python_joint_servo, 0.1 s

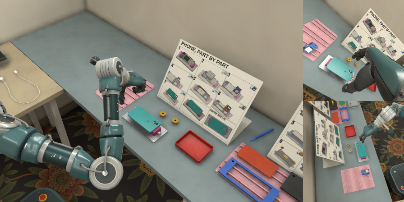R joints 55 63 -27 117 64 -96 37, 510 -281 1031, -1 0 -100, 100 -2 -1, 84, tips 15 -2 125, 24 95 126, 6 98 125, -10 40 66, -22 39 59. Torso joints 628. Base. Camera -52 -857 1798, 54 46 -71, 65 -76 0
arm.servo_j([0.961, 1.102, -0.477, 2.040, 1.113, -1.679, 0.651])
arm.gripper.move(0.084)
arm.move_thumb(0.015, -0.002, 0.125)
arm.move_index(0.024, 0.095, 0.126)
arm.move_middle(0.006, 0.098, 0.125)
arm.move_ring(-0.010, 0.040, 0.066)
arm.move_little(-0.022, 0.039, 0.059)
torso.move(0.628)
base.move(0.000, 0.000, 0.000)

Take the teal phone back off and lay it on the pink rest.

arm.servo_j([0.852, 1.088, -0.499, 1.972, 1.012, -1.546, 0.621])
arm.move_thumb(0.015, -0.003, 0.124)
arm.move_index(0.024, 0.097, 0.126)
arm.move_middle(0.006, 0.097, 0.125)
arm.move_ring(-0.011, 0.040, 0.066)
arm.move_little(-0.021, 0.039, 0.059)
torso.move(0.629)
